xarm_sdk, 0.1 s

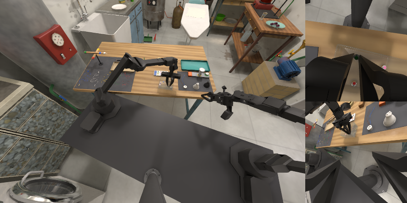R 301 -147 181, 31 69 -65, 60 -67 -43, 66. L 424 105 34, -34 -6 -94, -16 99 0, 11. Camera -144 25 691, 48 19 -85, 37 -93 0
right.set_servo_cartesian([300.9, -146.8, 180.8, -146.2, -38.6, 18.9])
right.set_gripper_position(850)
left.set_servo_cartesian([423.8, 105.4, 34.4, -179.7, -20.0, -170.8])
left.set_gripper_position(138)

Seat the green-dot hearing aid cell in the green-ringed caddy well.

left.set_servo_cartesian([436.2, 109.8, 62.3, -179.9, -20.0, -168.9])
left.set_gripper_position(100)
